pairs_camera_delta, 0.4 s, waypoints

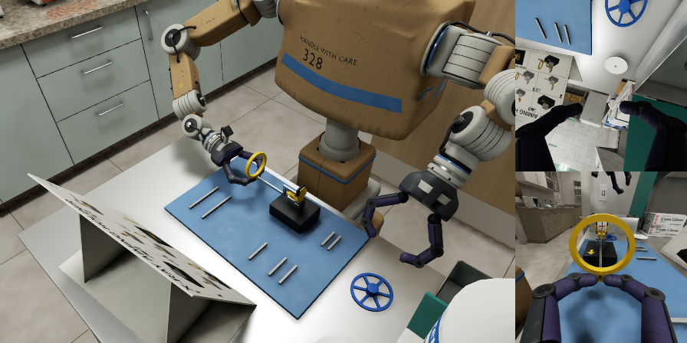R -1 20 1010, 72 60 -35, -68 50 -54, 6, tips 0 -13 130, 0 10 130. L 214 131 658, -54 81 23, 78 59 -21, 49, tips 0 33 130, 0 -33 130. Base. Camera 768, 0 -73 -69

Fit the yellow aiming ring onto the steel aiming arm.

R: position x=+3 y=+2 z=-3 grip=-6 thumb thumb_x=+0 thumb_y=+4 thumb_z=-2 index index_x=+0 index_y=-7 index_z=-4 | L: position x=+0 y=+0 z=+0 grip=+1 thumb thumb_x=+0 thumb_y=+0 thumb_z=-1 index index_x=+0 index_y=+0 index_z=+0 | base forward=+0 left=+0 turn_left=+0.0
